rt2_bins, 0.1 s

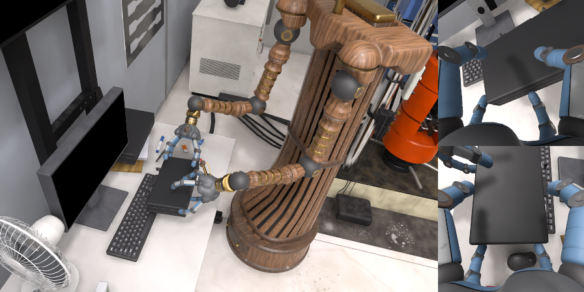R 663 -34 178, 41 56 -72, 36 -83 -43, 168, tips 0 -94 179, 95 0 179, 0 93 179, -96 0 179. L 712 166 175, 66 -47 -58, -39 -88 28, 136, tips 0 69 179, 69 0 179, 0 -86 179, -70 -1 179. Camera 1068 1127 1407, -34 -66 -67, -92 37 10

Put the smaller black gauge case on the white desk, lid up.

0 131 146 125 128 128 128 55 128 128 128 128 128 128 128 128 128 128 128 128 130 145 125 128 128 128 98 128 128 128 128 128 128 128 128 128 128 128 128
